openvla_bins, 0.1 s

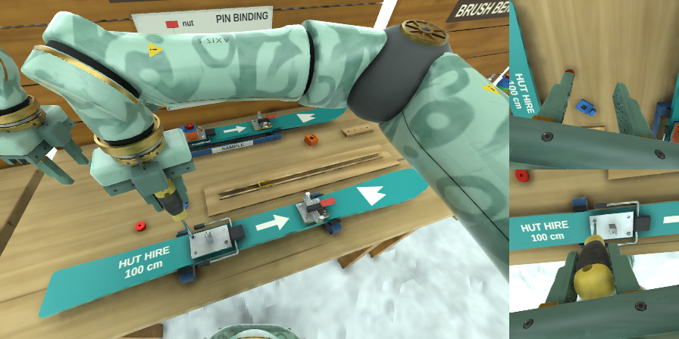R -145 51 334, 0 66 75, 91 -31 28, 33. L -391 -1 414, -1 66 75, -2 -75 66, 46. Base. Head 0 49. Camera 506, 0 -66 -75

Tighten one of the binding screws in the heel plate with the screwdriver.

128 128 128 128 98 94 0 128 128 128 128 128 128 107 128 128 128 128 128
